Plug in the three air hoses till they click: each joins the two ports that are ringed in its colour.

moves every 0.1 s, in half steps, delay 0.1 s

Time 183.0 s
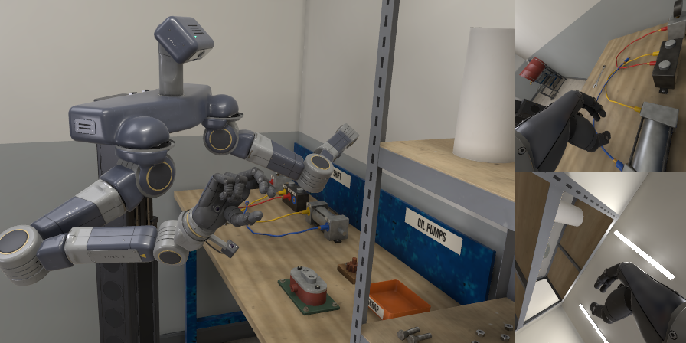C515 R505563446555482419532415541026t515527624i524568625m507568625r490540566l479539560e389605479 L553635698500600500595500469027t515474624i524433625m506432625r490460566l479461560e546599619

B480529543
B474538555
B470543562
B469544564
B472541560
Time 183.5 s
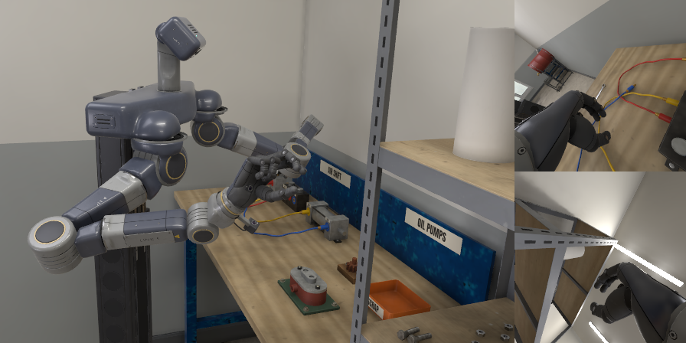C515 R522562485570481431524415547026t515527624i524568625m507568625r490540566l479539560e401605491 L521636740500600500599500488027t515474624i524433625m506432625r490460566l479461560e531599656

B477534550
B484524537
B491513520
hold
hold
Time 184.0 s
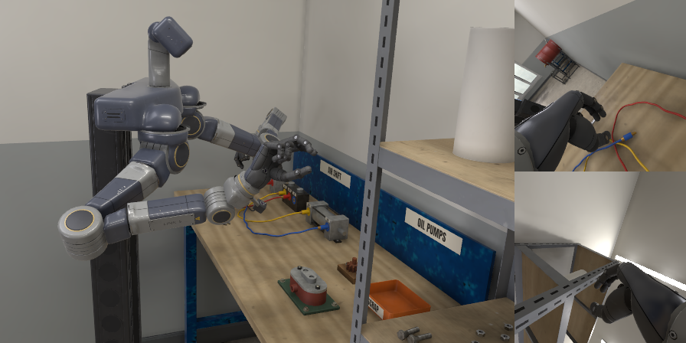C515 R529562513579481442517415550026t515527624i524568625m507568625r490540566l479539560e410605505 L492635766500600500600500502027t515474624i524433625m506432625r490460566l479461560e511599689

hold
hold
hold
hold
hold
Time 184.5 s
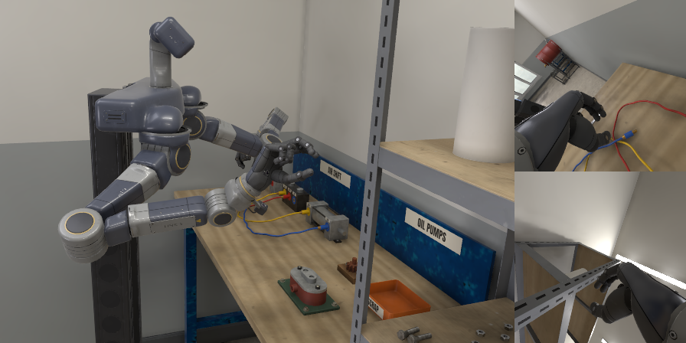C515 R530562512579481442517415550026t515527624i524568625m507568625r490540566l479539560e410605505 L493635765500600500600500502027t515474624i524433625m506432625r490460566l479461560e512599689

hold
hold
L496518498500502500500t500501500i500499500m500499500
L494544497500504500500
R496498502 L494568499
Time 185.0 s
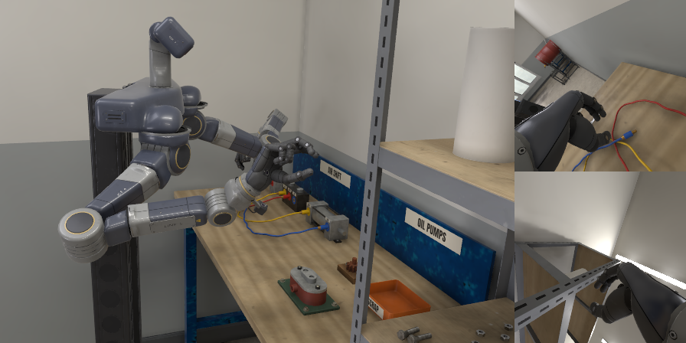C515 R530563512579481442517415550026t515527624i524568625m507568625r490540566l479539560e410605505 L493640765500600500600500501028t515475625i524432625m506432625r490460566l479461560e511602688

L496582500
L496584500e487530492
L498578500e489524495
L498568500e486524498
L498562500e486522500
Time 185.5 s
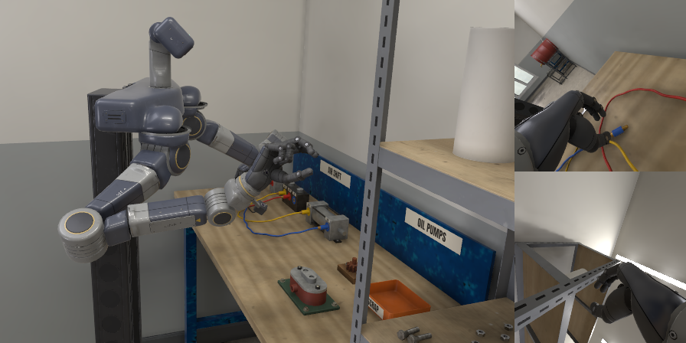C515 R530562512579481442517415550026t515527624i524568625m507568625r490540566l479539560e410605505 L493661765500600500600500500029t515475625i524432625m506431625r490460566l479461560e507610687

L498554500e488518501
L498546500e490514501
L498538500e492510503
L498530500
L498522500
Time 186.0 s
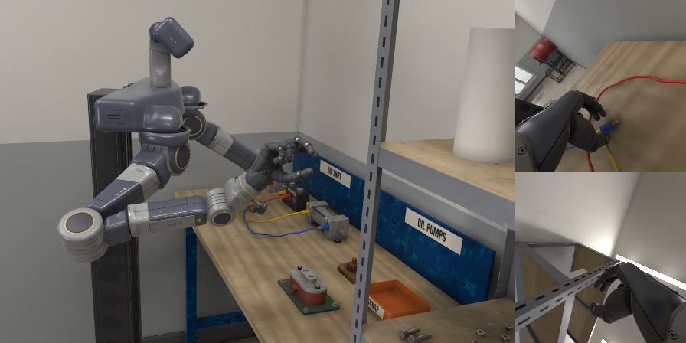C515 R530562512579481442517415550026t515527624i524568625m507568625r490540566l479539560e410605505 L493673765500600500600500501029t515475625i524432625m506431625r490460566l479461560e505614688

L498516500
L498508500
hold
hold
hold
L500498500492500499500t500495500i500505500m500505500
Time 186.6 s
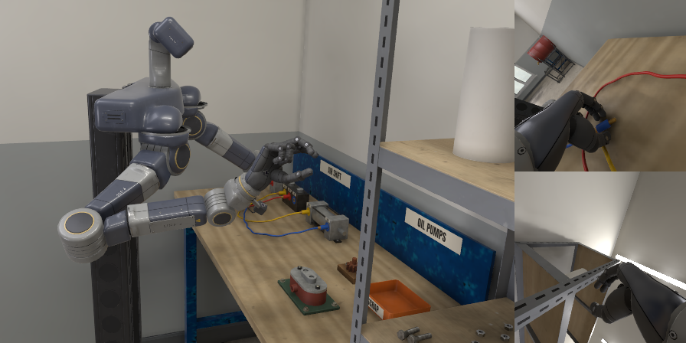C515 R530563512579481441517415550026t515527624i524568625m507568625r490540566l479539560e410605505 L493676765500600500600500501028t515475624i524432625m506431625r490460566l479461560e504615688

L502496498486500500500
L502494500484498500500t500495500i500505500m500505500
L502494502484498500500t500496500i500505500m500505500
L498496502486498500500t500496500i500505500m500505500
L498498502490500501500t500496500i500505500m500505500
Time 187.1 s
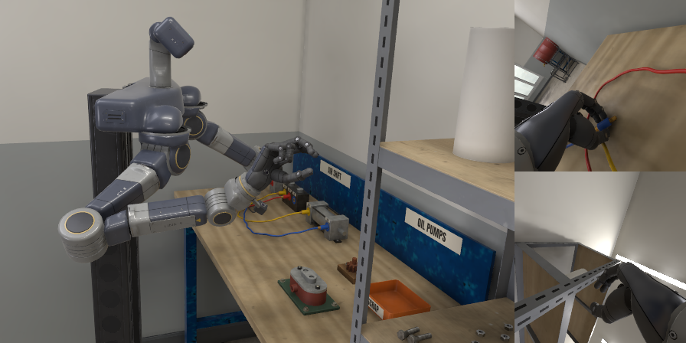C515 R530562512579481442517415550026t515527624i524568625m507568625r490540566l479539560e410605505 L493675764500599489600500502017t515469624i524437625m506437625r490460566l479461560e503611695

L498498500496500500500t499500500m500506500
Lt502481493i498509496m500509495r500500499l500500499
Lt505461481i497518492m499517490r500500497l500500497
Lt508449467i495524487m498523485l501500497
Lr500500497
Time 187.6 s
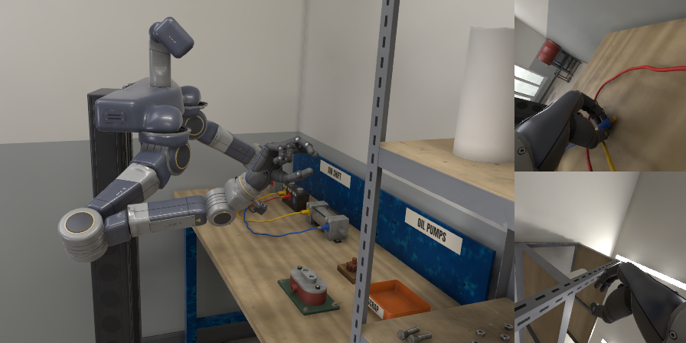C515 R530562512579481442517415550026t515527624i524568625m507568625r490540566l479539560e410605505 L493675764500599484600500502010t516467624i524442625m507442625r490460565l478461559e503610697

L498496500i494525487m498524485r500500497l501499498
L498478500504500500500l500500498
L498454498508502499500t508452469m498525485r500500497l500500498
L501426494514506500500i495526487r500500497l500500498e525488457
L501408490518510500500
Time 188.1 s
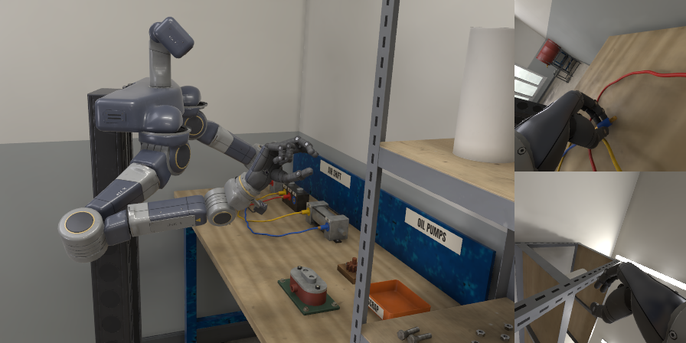C515 R530562512579481442517415550026t515527624i524568625m507568625r490540566l479539560e410605505 L493668764500599489600500501009t515465624i523442625m506442625r490460560l479460555e506609691

L509408477516528498500r500499497l500499498
L514422463512546499500
L519452456506556501500
L519480456502562500500t507452469r499499499l500499498e487530408
L519496456500564500500e476532413
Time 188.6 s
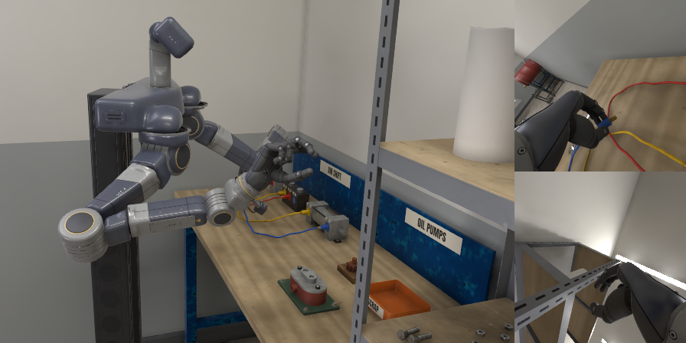C515 R530563512579481441517415550026t515527624i524568625m507568625r490540566l479539560e410605505 L497649757500600500595500470009t516465624i523441625m506442625r490459557l478459552e508612673

L521504456500564500500e465536419
L521510456500564500500r500498499e458538427
L519512456500562500500
L519512460500554500500
L516514468498546500500
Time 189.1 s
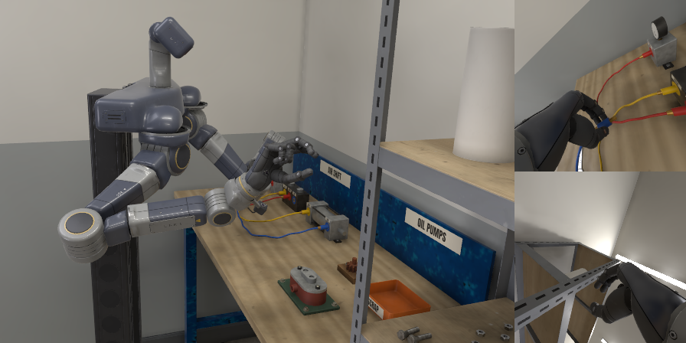C515 R530563512579482441517415550026t515527624i524568625m507568625r490540566l479539560e410605505 L503650745500600501560500420009t516465624i523441625m506442625r490457556l478458551e498622651

L511512477498534500500
L506508485500524500500
L503504492500512500500
hold
L498500500498500500500
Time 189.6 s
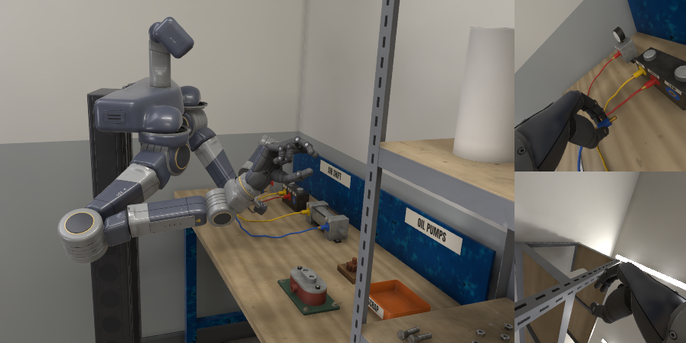C515 R530563512579481442517415550026t515527624i524568625m507568625r490540566l479539560e410605505 L506653739500600501535501406009t516465624i523441625m506442625r490457556l478458551e489628644

hold
hold
L498500502
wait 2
L513508506500502498500
L531520514502502496500
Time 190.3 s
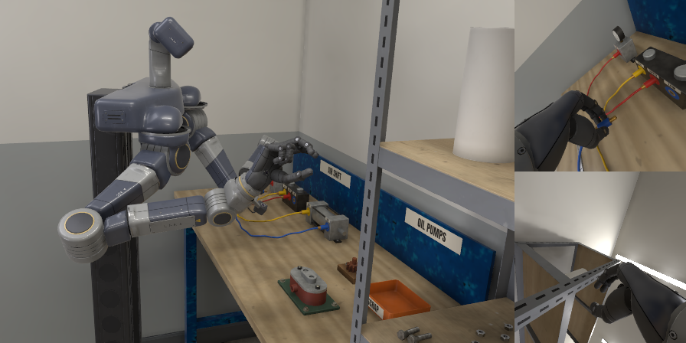C515 R530563512579481442517415550026t515527624i524568625m507568625r490540566l479539560e410605505 L506653739500600500535500406009t516465624i523441625m506442625r490457556l478458551e490628644

L550530522503502494500
L561536525503504492500
L561536525503504492500e518490518
L556530523503502494500
L546522518502502496500
